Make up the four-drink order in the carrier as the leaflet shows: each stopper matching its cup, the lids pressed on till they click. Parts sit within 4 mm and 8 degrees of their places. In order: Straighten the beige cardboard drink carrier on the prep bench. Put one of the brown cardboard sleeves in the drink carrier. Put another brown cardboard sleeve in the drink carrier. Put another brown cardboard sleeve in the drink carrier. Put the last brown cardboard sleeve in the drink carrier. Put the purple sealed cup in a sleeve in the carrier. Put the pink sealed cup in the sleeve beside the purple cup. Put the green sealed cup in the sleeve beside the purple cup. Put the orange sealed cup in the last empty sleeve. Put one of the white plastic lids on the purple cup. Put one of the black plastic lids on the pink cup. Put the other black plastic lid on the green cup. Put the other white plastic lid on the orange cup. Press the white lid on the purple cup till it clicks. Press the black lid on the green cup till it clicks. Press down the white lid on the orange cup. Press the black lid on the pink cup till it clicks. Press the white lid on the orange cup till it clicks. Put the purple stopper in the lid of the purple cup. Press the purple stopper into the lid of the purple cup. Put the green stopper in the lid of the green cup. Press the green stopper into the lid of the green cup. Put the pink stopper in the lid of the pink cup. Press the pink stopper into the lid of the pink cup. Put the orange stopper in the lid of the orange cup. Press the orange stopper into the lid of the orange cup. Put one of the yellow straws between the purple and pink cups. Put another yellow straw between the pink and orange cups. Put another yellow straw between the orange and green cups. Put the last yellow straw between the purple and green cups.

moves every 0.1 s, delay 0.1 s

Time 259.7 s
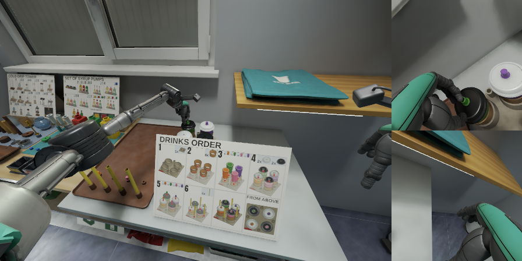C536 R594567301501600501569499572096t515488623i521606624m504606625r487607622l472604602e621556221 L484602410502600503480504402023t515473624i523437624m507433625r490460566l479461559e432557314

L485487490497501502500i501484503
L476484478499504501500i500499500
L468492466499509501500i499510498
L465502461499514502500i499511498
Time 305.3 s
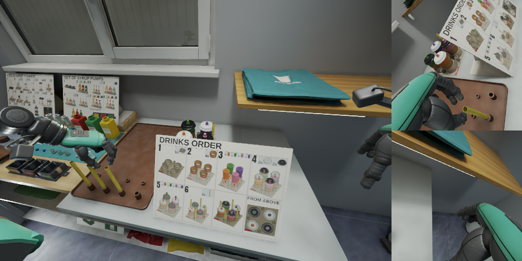C536 R594567300501600500569499572096t515488623i521606624m504606625r487607622l472604602e621556219 L421592328500600500416500445021t515471625i524435626m506435625r490460566l479460559e372525241

L499524501
L499527501
L500520501
L500511500
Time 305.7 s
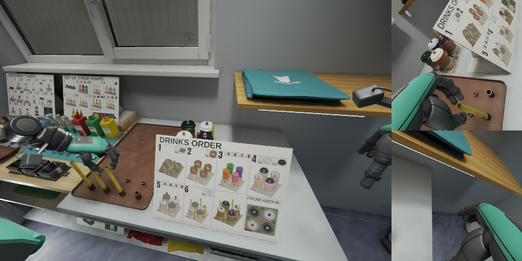C536 R594567300501600500569499572096t515488623i521606624m504606625r487607622l472604602e621556219 L420599328500600500416500445021t515471625i524435626m506435625r490460566l479460559e372526243

hold
hold
hold
Lt500496499i500505499m500502500
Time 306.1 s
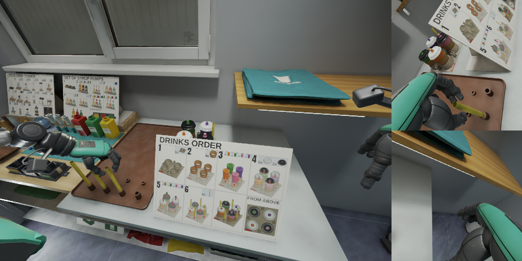C536 R594567300501600500569499572096t515488623i521606624m504606625r487607622l472604602e621556219 L420602328500600500416500445021t515471625i524435626m506435625r490460566l479460559e372526244

Lt500493499i500507499m500505500
Lt500494500i500506500
Li500504500m500505500
Lt500497500i500505500m500505500
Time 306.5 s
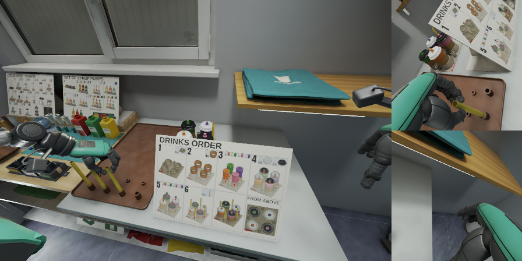C536 R594567300501600500569499572096t515488623i521606624m504606625r487607622l472604602e621556219 L420602328500600500416500445010t515465624i524441625m506440625r490460566l479460559e372526244

Lt500496500i500506500m500505500
Lt500501500i499500500m500505500
Lt500501500m500505500
Lt501497499i499503499m500500499
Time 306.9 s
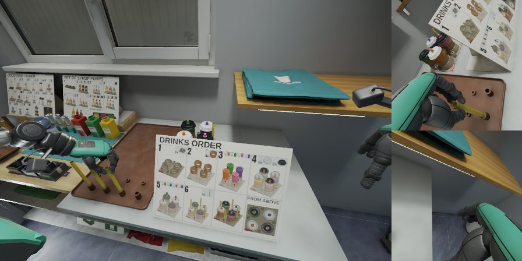C536 R594567300501600500569499572096t515488623i521606624m504606625r487607622l472604602e621556219 L420602328500600500416500445006t514466625i524444626m506446626r490460566l479460559e372526244

hold
L500499500i500504499r500500499l500500499
L500493500
L500485500
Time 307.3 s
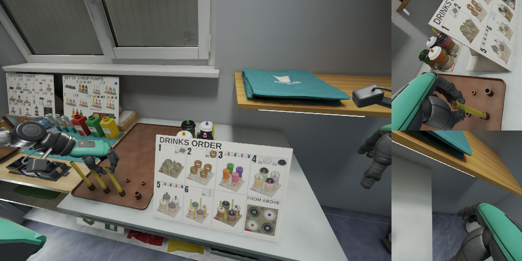C536 R594567300501600500569499572096t515488623i521606624m504606625r487607622l472604602e621556219 L420602328500600500416500445005t515465625i524445626m506445624r490460565l479460559e372526244

L501478499
L501474501
L503474512
L504477525500499500500
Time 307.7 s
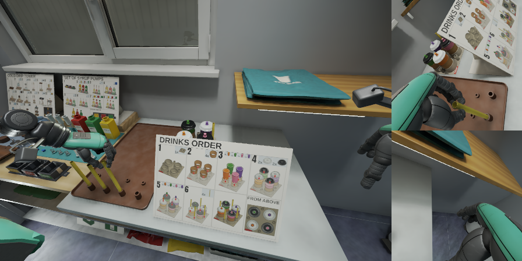C536 R594567300501600500569499572096t515488623i521606624m504606625r487607622l472604602e621556220 L421593329500600500416500445005t515465625i524445626m506445624r490460565l479460558e372525242

L508481538500498500500
L511482547500497500500
L514482550500496499500
L517482548500495499500
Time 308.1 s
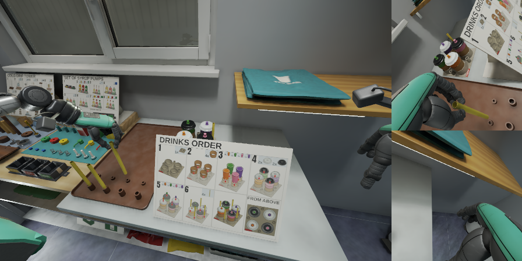C536 R594567300501600500569499572096t515488623i521606624m504606625r487607622l472604602e621556219 L424585345500600500418499443005t515465625i524445626m506445624r490460565l479460558e372530254

L521481546500494500500
L525480544501493500500
L530480541501492500500
L534481537501491500500
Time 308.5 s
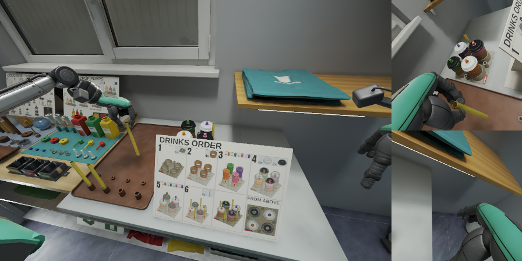C536 R594567300501600500569499572096t515488623i521606624m504606625r487607622l472604602e621556219 L434577364500600499423500436005t515465625i524445626m506445624r490460565l479460558e378542274

L540481532500491500500e528510541
L544481527500491501500
L547480520501491501500
L550482514501491500500
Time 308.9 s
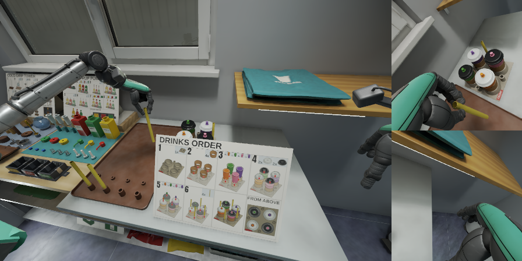C536 R594567300501600500569499572096t515488623i521606624m504606625r487607622l472604602e621556219 L450569376500600499432499427005t515465625i524445626m506445624r490460565l479460558e389547291

L551483509501492500500
L553485504500493500500
L553488499500495500500
L552495495500496500500
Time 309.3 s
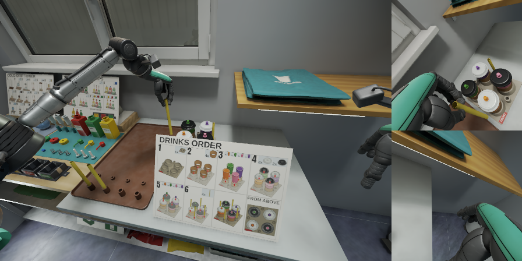C536 R594567300501600500569499572096t515488623i521606624m504606625r487607622l472604602e621556219 L471563379500600499440499420005t515465625i524445626m506445624r490460565l479460558e402547302

L546511494501497500500
L539529493501498500500
L526544494e505514501
L516549497
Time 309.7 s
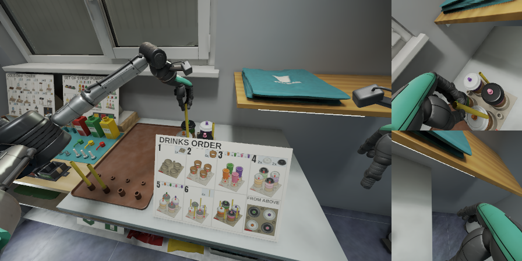C536 R593567300501600500569499572096t515488623i521606624m504606625r487607622l472604602e621556220 L489570376500600500443500418005t515465625i524445626m506445624r490460565l479460558e412549308

L508547498
L506539498
L503523499500499500500
L501509500
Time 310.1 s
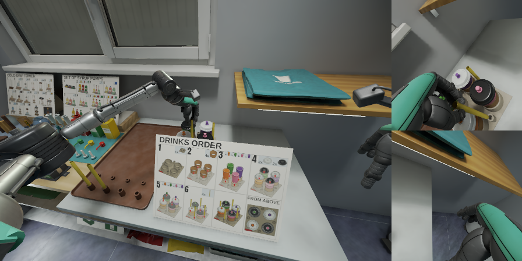C536 R594567300501600500569499572096t515488623i521606624m504606625r487607622l472604602e621556219 L493587375500600500443500418005t515465625i524445626m506445624r490460565l479460558e412555306

L500500500
hold
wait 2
L500505499
L501510499
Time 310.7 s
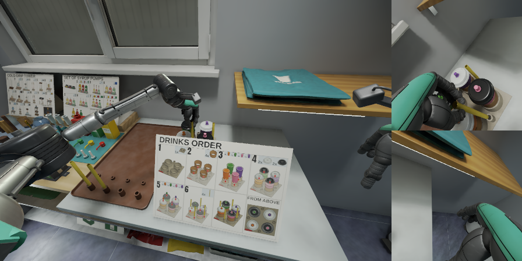C536 R594567300501600500569499572096t515488623i521606624m504606625r487607622l472604602e621556219 L493588375500600500444500417005t515465625i524445626m506445624r490460565l479460558e412556306

L501511499
L501508500
L500505500
hold
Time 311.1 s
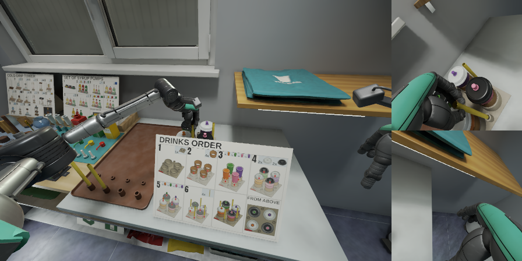C536 R594567300501600500569499572096t515488623i521606624m504606625r487607622l472604602e621556219 L493592375500600500444500417005t515465625i524445626m506445624r490460565l479460558e412557306

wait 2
L500500500
L500501500
L500502500
L500502500
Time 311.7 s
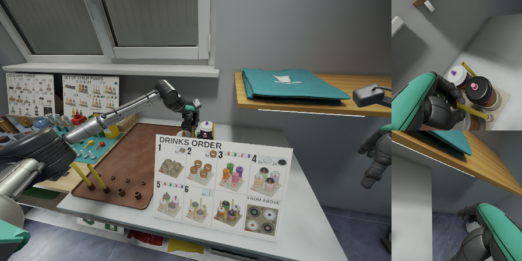C536 R594567300501600500569499572096t515488623i521606624m504606625r487607622l472604602e621556219 L493593375500600500444500417005t515465625i524445626m506445624r490460565l479460558e412558306

L500502500
L500503500
L500504499
L500504499
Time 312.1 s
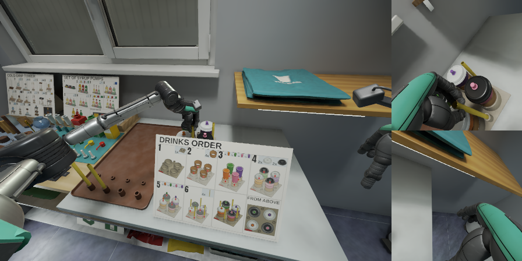C536 R594567300501600500569499572096t515488623i521606624m504606625r487607622l472604602e621556219 L493594375500600500444500417005t515465625i524445626m506445624r490460565l479460558e412558306

hold
hold
hold
L500507499
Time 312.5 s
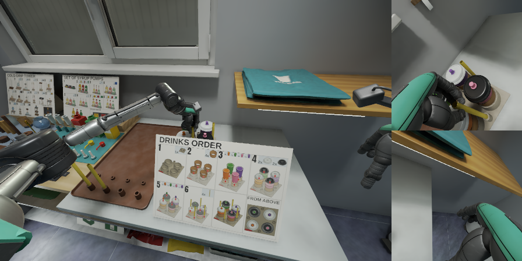C536 R594567300501600500569499572096t515488623i521606624m504606625r487607622l472604602e621556219 L493595375500600500444500417005t515465625i524445626m506445624r490460565l479460558e412558306

L500514498
L500518498
L500516498
L500511499
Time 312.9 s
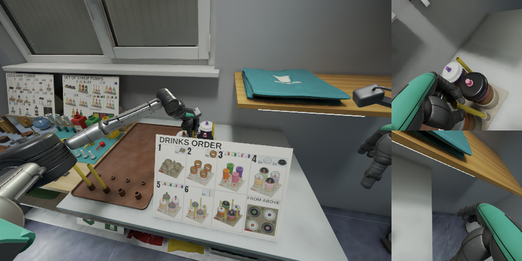C536 R594567300501600500569499572096t515488623i521606624m504606625r487607622l472604602e621556219 L493600375500600500444500417005t515465625i524445626m506445624r490460565l479460558e411560305

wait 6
Lt500499500i500501500
Lt500501500i500499500
Li500499500m500499500
Lt500502500i500498500m500497500
Lt500503500i500497500m500496500
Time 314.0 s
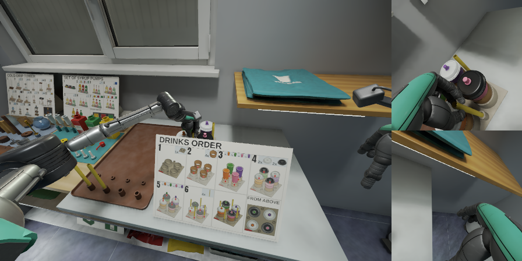C536 R594567300501600500569499572096t515488623i521606624m504606625r487607622l472604602e621556219 L493602374500600500444500417007t514466625i524444626m506445624r490460565l479460558e411561305

Lt500505500i500495500m500495500
Li500492500m500493501r500500501l500500501
Lt501503500
Lt501501500i499497500
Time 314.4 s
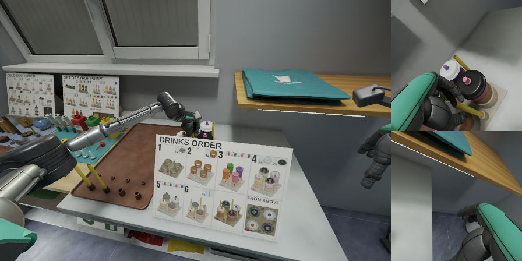C536 R594567300501600500569499572096t515488623i521606624m504606625r487607622l472604602e621556219 L493602374500600500444500417017t514471625i524438626m506439625r490460565l479460558e411561304

hold
hold
L500499500
L497487501
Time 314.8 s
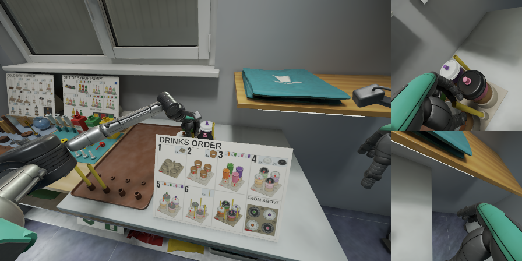C536 R594567300501600500569499572096t515488623i521606624m504606625r487607622l472604602e621556219 L493602374500600500444500417021t515472625i523435626m506436625r490460566l479460559e411561304

L493473503e496487502
L478473511
L460484520
L448493524500498500500
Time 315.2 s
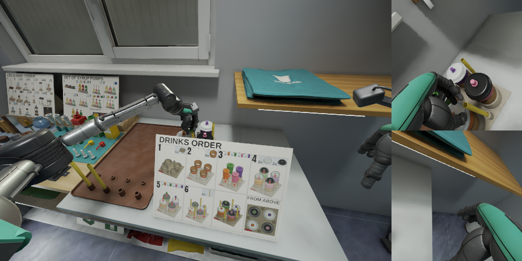C536 R593567300501600500569499572096t515488623i521606624m504606625r487607622l472604602e621556219 L490595376500600500444500417021t515472625i523435626m506436625r490460566l479460559e409557305

L445495524500497500500
L445496520500496500500
L444496516500495500500
L444496511500494500500e480492486
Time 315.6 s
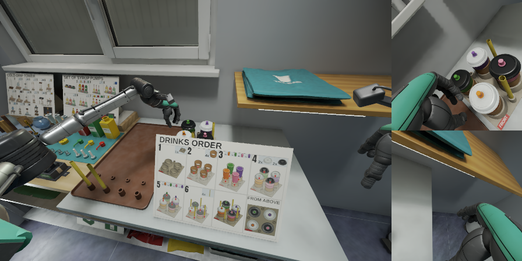C536 R594567300501600500569499572096t515488623i521606624m504606625r487607622l472604602e621556219 L468592386500600500447500415021t515472625i523435626m506436625r490460566l479460559e403555301

L443495507500493500500e479490484
L442495500500492500500
L442496492500491500500
L445497483500491501500
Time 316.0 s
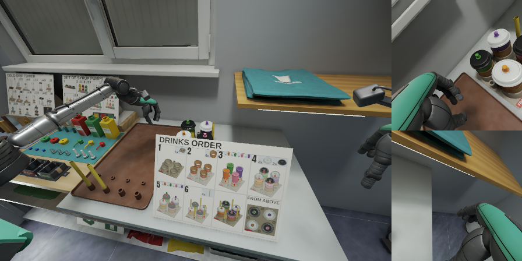C536 R594567300501600500569499572096t515488623i521606624m504606625r487607622l472604602e621556219 L445591390500600500455500411021t515472625i523435626m506436625r490460566l479460559e394552295

L449497475500491501500
L455497466500491500500
L459498460500492500500
L465498454500493500500
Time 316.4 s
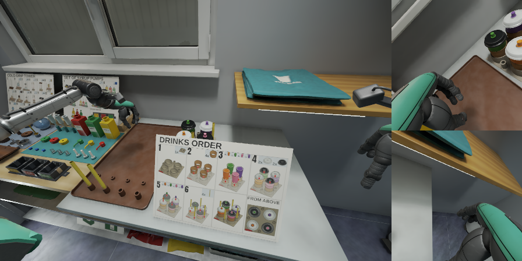C536 R594567300501600500569499572096t515488623i521606624m504606625r487607622l472604602e621556219 L424590380500600500467500406021t515472625i523435626m506436625r490460566l479460559e382547280

L470499451500493501500
L476500448500494501500
L480500446499495500500e492468446
L483500444499496500500
